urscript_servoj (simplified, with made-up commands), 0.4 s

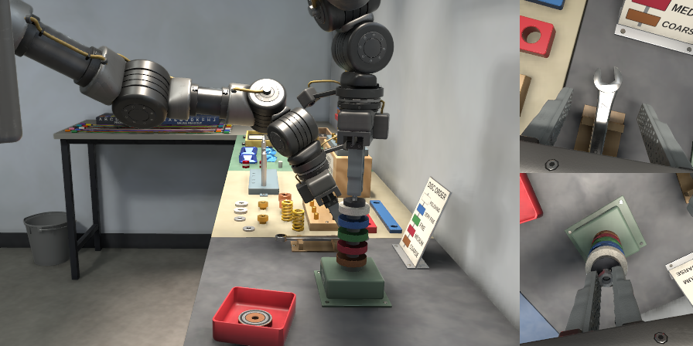R joints 103 0 -126 69 -60 24 -151, 610 -83 173, 0 0 -100, 74 67 0, 14. L joints 58 7 -53 49 -51 -38 -116, 720 68 46, 43 -25 -87, -50 -87 0, 67. Torso joints 711. Base. Camera 69 -689 384, 50 83 -23, 86 -52 1
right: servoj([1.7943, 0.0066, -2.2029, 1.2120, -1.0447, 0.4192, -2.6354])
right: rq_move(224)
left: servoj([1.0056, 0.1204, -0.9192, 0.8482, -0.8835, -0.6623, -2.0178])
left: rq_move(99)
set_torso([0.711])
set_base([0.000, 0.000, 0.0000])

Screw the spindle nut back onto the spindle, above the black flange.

right: servoj([1.7307, 0.0292, -2.0758, 1.1657, -1.1672, 0.3369, -2.0961])
right: rq_move(255)
left: servoj([1.0057, 0.1206, -0.9187, 0.8477, -0.8838, -0.6614, -2.0180])
